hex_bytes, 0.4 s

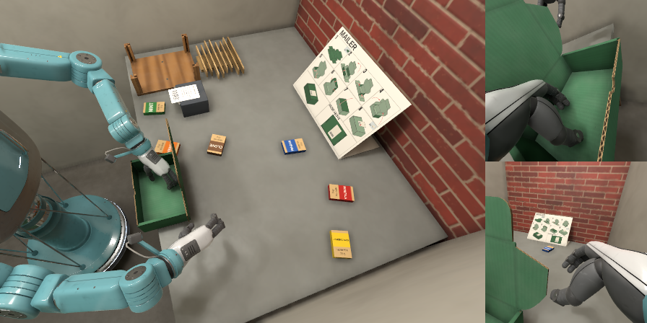R -77 685 200, 3 76 65, 93 -26 26, 49, tips 15 15 124, 21 79 125, 4 79 125. L -246 820 381, -5 99 -16, -92 2 39, 56, tips 16 -11 124, 21 -81 125, 4 -83 124. Base. Camera 1617, 4 87 50, 100 -5 0

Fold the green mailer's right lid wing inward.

9426898D39689E283482A7FD81D8007FF7E68008007E68018008008008008008006D3800800800800800800800800800800800800
